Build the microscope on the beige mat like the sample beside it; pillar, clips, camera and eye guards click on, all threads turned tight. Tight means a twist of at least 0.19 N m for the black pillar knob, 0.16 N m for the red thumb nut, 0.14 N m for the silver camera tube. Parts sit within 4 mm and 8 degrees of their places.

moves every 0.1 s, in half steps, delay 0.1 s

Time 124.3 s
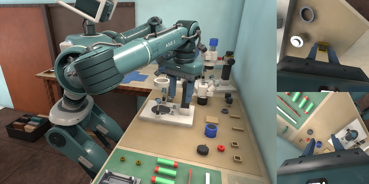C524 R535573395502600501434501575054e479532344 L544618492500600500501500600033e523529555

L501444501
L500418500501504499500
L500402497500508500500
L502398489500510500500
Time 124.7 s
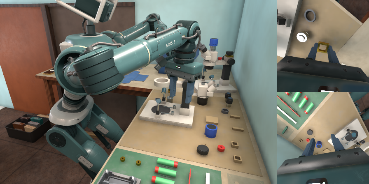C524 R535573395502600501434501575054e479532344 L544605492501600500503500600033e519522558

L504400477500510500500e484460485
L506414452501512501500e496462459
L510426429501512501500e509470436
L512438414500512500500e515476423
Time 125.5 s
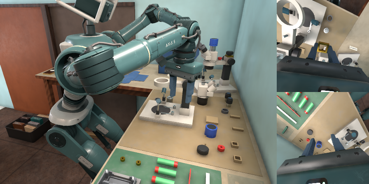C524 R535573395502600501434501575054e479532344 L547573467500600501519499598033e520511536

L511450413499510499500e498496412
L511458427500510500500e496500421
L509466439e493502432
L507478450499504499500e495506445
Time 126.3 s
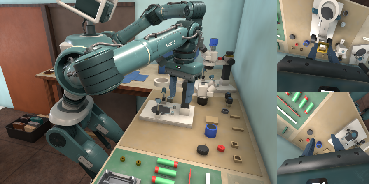C524 R535573395502600501434501575054e479532344 L551561440499600500529500596033e519512507

L500516497
L500510500
L500506500
hold
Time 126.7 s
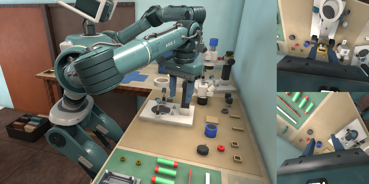C524 R535573395502600501434501575054e479532344 L551564439499600500530500595033e520514507

hold
hold
L499508501
L499514501
L499516501
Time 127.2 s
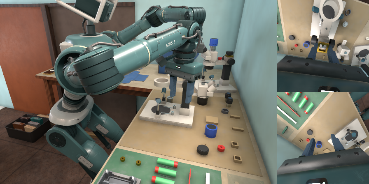C524 R535573395502600501434501575054e479532344 L551566439499600500530500595033e521514507

L500514500
hold
hold
hold
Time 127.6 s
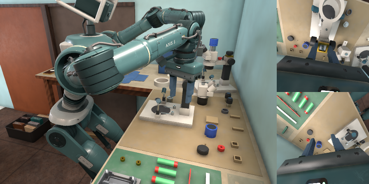C524 R535573395502600501434501575054e479532344 L551568439499600500530500595033e521515507

L500504500
L500508500
L500508500
hold
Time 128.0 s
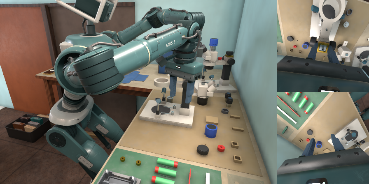C524 R535573395502600501434501575054e479532344 L551569439500600500530500595033e522515508

hold
L500502500500500500510
L500502500500500500508
hold
hold
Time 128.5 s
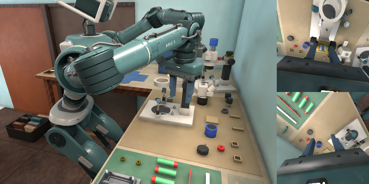C524 R535573395502600501434501575054e479532344 L551569439500600500530500595041e522515508

R508510494500496500500 L500488503
R524530482500492500500 L502466504
R542550471500488500500 L506454508500500500530
R552564463500484500500 L512462516
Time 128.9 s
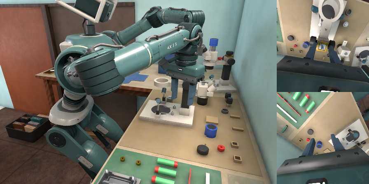C524 R537576393502600501431501573054e480533344 L551566440500600500530500595041e521514508

R559572458499480499500e520520505 L523478531500498500500e497490516
R560574457499478499500 L532492545e502494528
R552572463500478500500 L543502560500498500500e509502541
R537566474500484500500 L554510575e517510550
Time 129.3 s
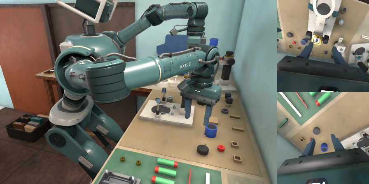C524 R549591384502600500422501562054e484538345 L556560446500600500529500596067e520512512

R523554486499490499500 L560514586500498500500e516512554
R511540494499494499500 L562516587500496500500e513514555
R503526497 L560522586e513518549
R501516499 L562526587500496500500e513522546
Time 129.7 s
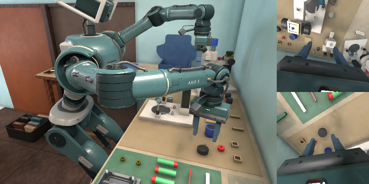C524 R555603381501600500416501555054e488542346 L570564466499600500527501596071e524516526

R500510500 L558530582e511524539
R500506500 L552530571501498499500
R500504500 L541528556
L529520539
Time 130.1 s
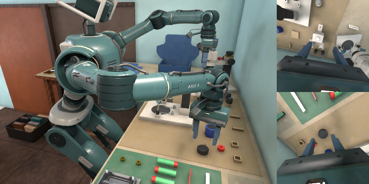C524 R555605380502600500416501555054e488543346 L580570481499600500525501597071e526520532

L517514526
R500500500 L511508515500498500500
L508506509
L503504505
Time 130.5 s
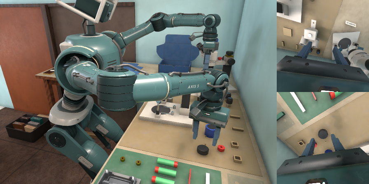C524 R555606380502600500416501555054e488543346 L585573488499600500524500597071e527523535

L502502504
hold
hold
hold
R500520500
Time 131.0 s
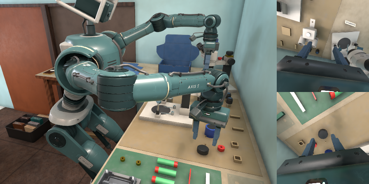C524 R555606380502600500416501555054e488543346 L585574489500600500524500597071e527523535

R499538499
R499542499
R499536499
R500530500
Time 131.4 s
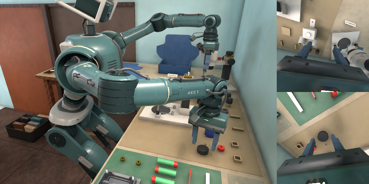C524 R555612380502600500416501555054e488546346 L585574489499600500524500597071e527523535

R500526500
R500514500
hold
R500500500
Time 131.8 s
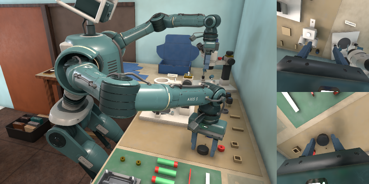C524 R555617380501600500416501555054e489548346 L585574489500600500524500597071e527523535

R500500500500500500460
R500500500500500500460
R500500500500500500460
R500500500500500500460
R500500500500500500490
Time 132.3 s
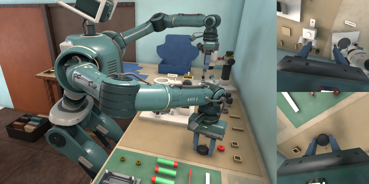C524 R555617380502600500416501555039e489548346 L585574489500600500524500597071e527523535

R500500500500500500490
R500500500500500500490
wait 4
R500476503
R500448508500498500500
R500424524500496500500 L500500500
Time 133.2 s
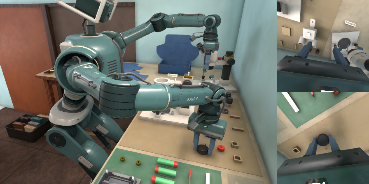C524 R555615381502600500416501555038e489547346 L585574489499600500524500597071e527523535

R498414541500492500500e508460512
R496412558500490500500
R497412567500490500500
R496418571501490501500
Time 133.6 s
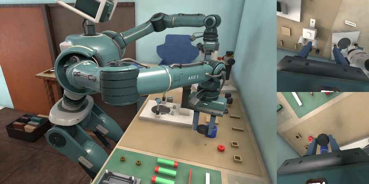C524 R554595391502600500413502550038e491538349 L585574489500600500524500597071e527523535

R496422574501490501500
R496424577500490500500e531458541
R498426581499488501500e531456546
R496430582500488500500e531456552
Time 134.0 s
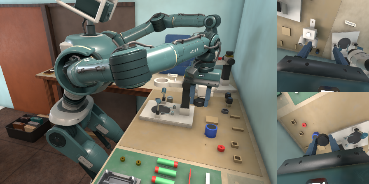C524 R553578407502600500410501543038e498529358 L585574489499600500524500597071e527523535

R495432584500490500500
R495432584500490500500
R496434585500490500500
R496442580500492500500
